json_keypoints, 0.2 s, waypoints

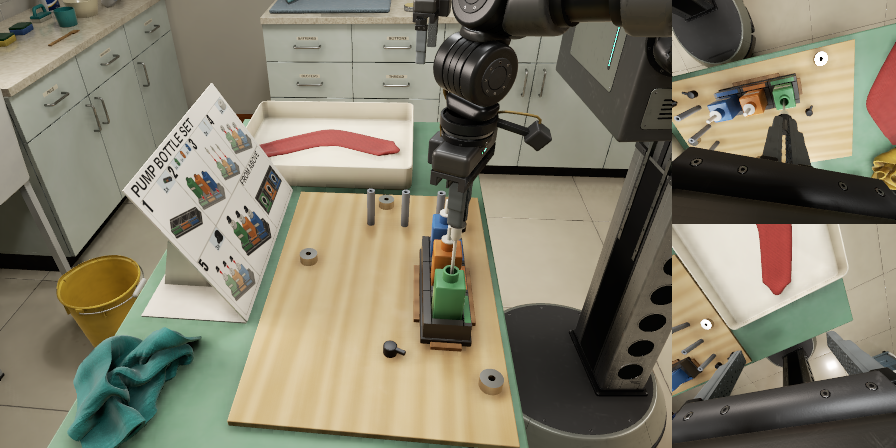R 420 -202 274, 0 0 -100, -31 -95 0, 110. L 439 397 237, 0 0 -100, 51 86 0, 7. Camera 577 1007 668, 4 -81 -59, -100 -3 -4
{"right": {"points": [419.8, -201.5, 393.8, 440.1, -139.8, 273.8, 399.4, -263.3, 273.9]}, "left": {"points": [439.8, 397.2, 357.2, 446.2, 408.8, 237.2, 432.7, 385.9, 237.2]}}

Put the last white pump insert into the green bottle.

{"right": {"points": [420.4, -201.2, 393.7, 440.6, -139.5, 273.6, 400.0, -263.0, 273.7]}, "left": {"points": [439.9, 397.6, 311.1, 444.9, 406.3, 191.1, 434.7, 388.8, 191.1]}}
